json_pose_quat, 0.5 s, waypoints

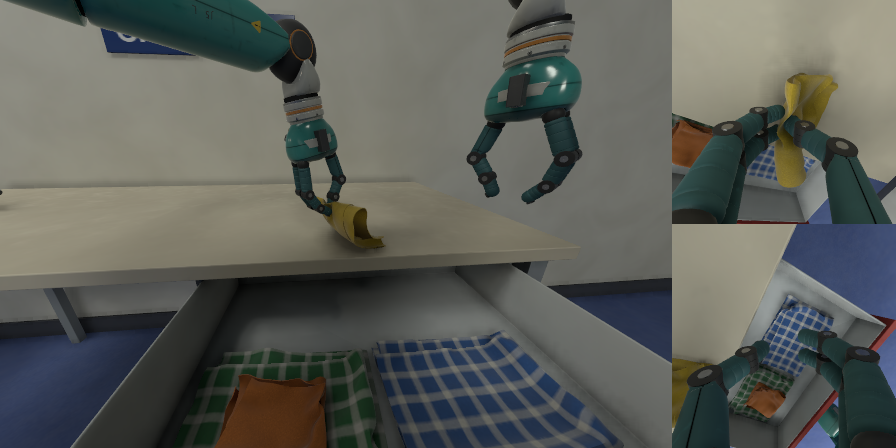R 477 -285 925, -2 -9 -100, -85 -52 7, 29, tips 0 -24 145, 12 22 146, -12 22 146. L 601 -33 874, 12 -21 -97, 47 -85 24, 0, tips 0 8 147, 12 -7 148, -12 -6 148. Base. Head -6 20. Camera 193 -9 986, 93 -9 -34, -10 -99 0
{"right": {"position": [0.477, -0.285, 0.925], "rotation": [0.046, 0.871, -0.489, 0.015], "gripper": 0.029, "thumb": [0.000, -0.024, 0.145], "index": [0.012, 0.022, 0.146], "middle": [-0.012, 0.022, 0.146]}, "left": {"position": [0.601, -0.033, 0.874], "rotation": [0.116, 0.962, 0.246, 0.032], "gripper": 0.000, "thumb": [0.000, 0.008, 0.147], "index": [0.012, -0.007, 0.148], "middle": [-0.012, -0.006, 0.148]}, "base": [0.000, 0.000, 0.000], "head": [-0.101, 0.351]}

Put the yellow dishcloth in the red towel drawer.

{"right": {"thumb": [0.000, -0.024, 0.146], "middle": [-0.012, 0.023, 0.147]}, "left": {"position": [0.600, -0.033, 0.876], "rotation": [0.130, 0.956, 0.259, 0.042], "thumb": [0.000, -0.006, 0.140], "index": [0.012, 0.004, 0.144], "middle": [-0.012, 0.004, 0.143]}, "head": [-0.102, 0.352]}
